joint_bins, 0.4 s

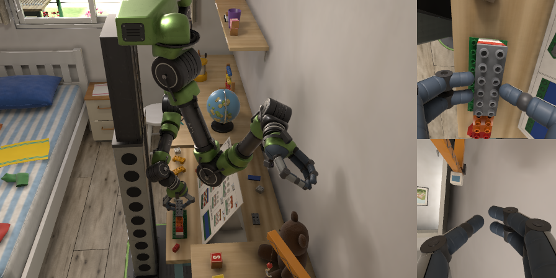R joints 35 17 137 -69 -86 -86, 384 -636 678, 41 -86 -30, 85 48 -20, 6, tips 0 -12 146, 12 11 147, -12 11 147. L joints -104 3 72 -41 -87 -71, 70 -148 70, 4 0 -100, 100 -3 4, 28, tips 0 23 128, 12 -22 130, -12 -22 130. Torso joints 785. Base. Camera 73 -1266 1305, 9 79 -61, 100 -9 2

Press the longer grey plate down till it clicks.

128 128 128 128 128 128 12 128 128 128 128 128 128 128 128 128 128 127 132 128 126 126 71 128 130 129 128 127 128 128 127 128 128 128 128 128
